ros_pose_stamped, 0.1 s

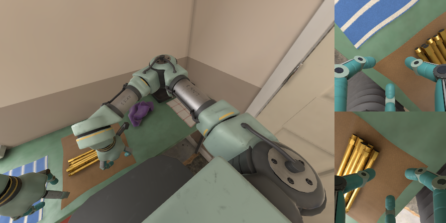R 380 9 800, 22 0 -98, -98 0 -22, 56, tips 0 -36 146, 31 18 146, -31 18 146. L 369 228 802, 15 0 -99, 97 -16 15, 56, tips 0 36 147, 31 -18 146, -31 -18 146. Base. Head -35 45. Camera 92 -45 1263, 58 -41 -71, -57 -82 0
right_pose: {position: {x: 0.3796, y: 0.0091, z: 0.7996}, orientation: {x: -0.704, y: 0.701, z: -0.078, w: 0.079}}
right_gripper: {position: 0.0563}
right_thumb: {thumb_x: 0.0000, thumb_y: -0.0360, thumb_z: 0.1462}
right_index: {index_x: 0.0313, index_y: 0.0181, index_z: 0.1464}
right_middle: {middle_x: -0.0314, middle_y: 0.0182, middle_z: 0.1464}
left_pose: {position: {x: 0.3686, y: 0.2285, z: 0.8019}, orientation: {x: 0.761, y: 0.644, z: 0.058, w: 0.051}}
left_gripper: {position: 0.0556}
left_thumb: {thumb_x: 0.0000, thumb_y: 0.0359, thumb_z: 0.1467}
left_index: {index_x: 0.0309, index_y: -0.0180, index_z: 0.1464}
left_middle: {middle_x: -0.0309, middle_y: -0.0179, middle_z: 0.1464}
base: {forward: 0.0000, left: 0.0000, turn_left: 0.000}
head: {pan: -0.611, tilt: 0.784}

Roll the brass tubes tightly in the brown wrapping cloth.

right_pose: {position: {x: 0.3729, y: -0.0023, z: 0.7983}, orientation: {x: -0.706, y: 0.703, z: -0.063, w: 0.063}}
right_gripper: {position: 0.0570}
right_thumb: {thumb_x: 0.0000, thumb_y: -0.0358, thumb_z: 0.1460}
right_index: {index_x: 0.0313, index_y: 0.0183, index_z: 0.1463}
right_middle: {middle_x: -0.0314, middle_y: 0.0183, middle_z: 0.1463}
left_pose: {position: {x: 0.3692, y: 0.2039, z: 0.7995}, orientation: {x: 0.713, y: 0.696, z: 0.059, w: 0.061}}
left_gripper: {position: 0.0561}
left_thumb: {thumb_x: 0.0000, thumb_y: 0.0359, thumb_z: 0.1462}
left_index: {index_x: 0.0311, index_y: -0.0176, index_z: 0.1470}
left_middle: {middle_x: -0.0310, middle_y: -0.0176, middle_z: 0.1470}
